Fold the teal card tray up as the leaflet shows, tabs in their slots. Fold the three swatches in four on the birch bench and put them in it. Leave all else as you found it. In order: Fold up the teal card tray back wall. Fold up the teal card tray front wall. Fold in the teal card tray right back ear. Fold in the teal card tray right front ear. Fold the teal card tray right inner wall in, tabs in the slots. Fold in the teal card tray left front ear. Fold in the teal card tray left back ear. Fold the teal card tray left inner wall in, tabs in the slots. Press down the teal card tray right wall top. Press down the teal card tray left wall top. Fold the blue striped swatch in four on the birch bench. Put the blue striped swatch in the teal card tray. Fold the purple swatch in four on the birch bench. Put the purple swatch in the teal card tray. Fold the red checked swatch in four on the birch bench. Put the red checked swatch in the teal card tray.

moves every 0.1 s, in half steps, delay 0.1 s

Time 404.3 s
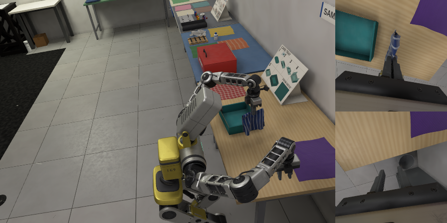C537 R599772449509600501600491502034e539719402 L586751554502600499514499401002e531712599

L474492568502502504500
L478498567
L485508570502502501500
L490520571
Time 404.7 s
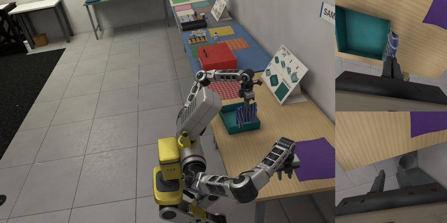C537 R599772449509600501600491503034e539719402 L581751569501600499513499401002e524715608

L494530556502500501500
L496538537
L497550523
L499558514e491522518
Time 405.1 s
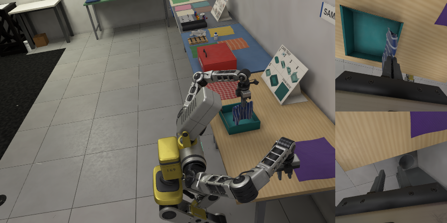C537 R599772449509600501600491502034e539719402 L580759579500600500513500401002e520721615

L499554507e494516513
L500542503
L499524502
hold
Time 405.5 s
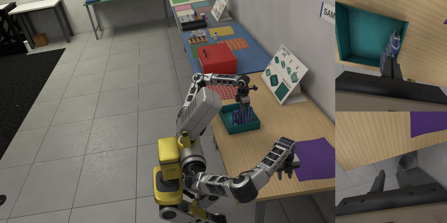C537 R599772449509600501600491503034e539719402 L580768580500600500513500401002e520725617

L500500500
hold
hold
hold
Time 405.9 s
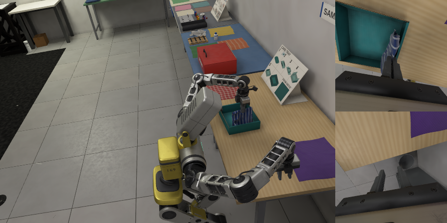C537 R599772449509600501600491503034e539719402 L580769580500600500513500401002e520725618

hold
hold
hold
hold
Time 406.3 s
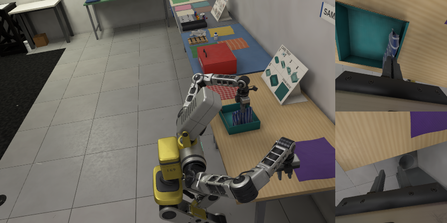C537 R599772449509600501600491503034e539719402 L580769580500600500513500401002e520725618

hold
hold
hold
hold
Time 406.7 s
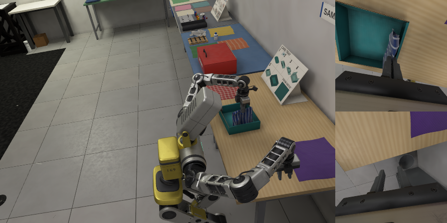C537 R599772449509600501600491502034e539719402 L580769580500600500513500401002e520725618

hold
hold
hold
L499514504496500499500
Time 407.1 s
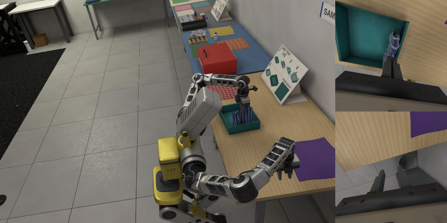C537 R599772449509600501600491503034e539719402 L580769580500600500513500401002e520725617

L500526510493500499500
L498532522488500498500
L495532532484500498500
L495532542480500497500
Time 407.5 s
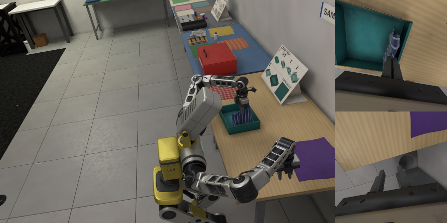C537 R599772449509600501600491502034e539719402 L579775584501600491513491401002e516731623

L494532549478500498500
L493536553478500498500
L493538553481500498500
L493540553484500498500
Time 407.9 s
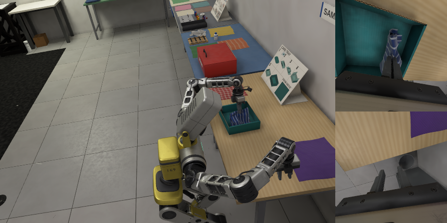C537 R599772449509600501600491503034e539719402 L578783595503597475512475404002e508741629

L493542553484500498500
L495544552486500499500
L495544547488500498500
L495542542493500499500
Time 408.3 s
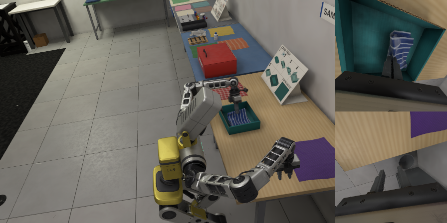C537 R599772449509600501600491503034e539719402 L577792607504594465512465407002e503748631

L494540536
L497532526498500499500
L498524516
L499512507
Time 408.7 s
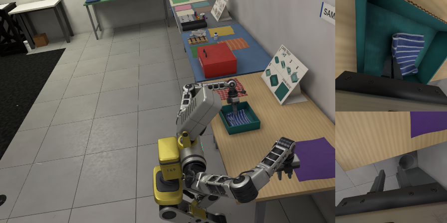C537 R599772449509600501600491502034e539719402 L576799613505593463512463408002e501751632

hold
L500500500
hold
L500500500500500500519
hold
